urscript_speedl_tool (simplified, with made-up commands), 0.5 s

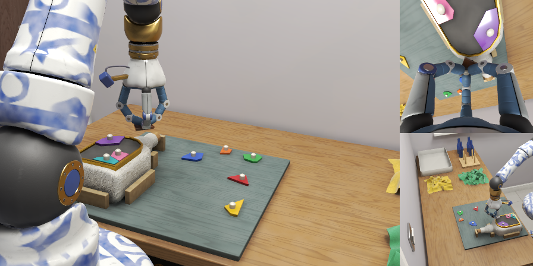R -103 334 882, 1 100 -1, -23 1 97, 7, tips 0 -12 132, 10 6 132, -10 5 131. Base. Camera 456, 2 36 93, 100 -5 0

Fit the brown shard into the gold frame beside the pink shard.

speedl(in_tool([0.068, -0.080, 0.015, 0.02, 0.00, -1.38]), a=5)
rq_move(255)
set_thumb([0.000, 0.000, 0.000])
set_index([0.000, 0.000, 0.000])
set_middle([0.000, 0.000, 0.000])
set_base([0.000, 0.000, 0.000])
